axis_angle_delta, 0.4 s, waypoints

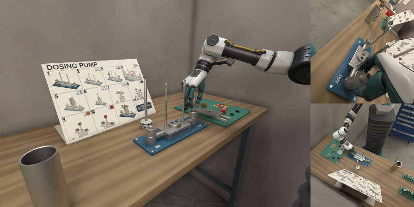R 444 -344 918, 0 0 -100, 40 92 1, 36, tips 15 20 124, 24 71 126, 6 72 126, -10 42 56, -22 42 51. Base. Camera 305 280 1133, 43 -84 -33, -89 -45 -1

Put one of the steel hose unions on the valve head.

position: -0.2 0.1 -2.1; rotation: -0.19 -0.98 0.00 1.7; gripper: 2.2; thumb: 0.2 2.4 -0.6; index: -0.1 -1.2 -0.3; middle: 0.0 -1.2 -0.3; ring: 0.0 0.0 0.0; little: 0.0 0.0 0.0
base: 0.0 0.0 0.0
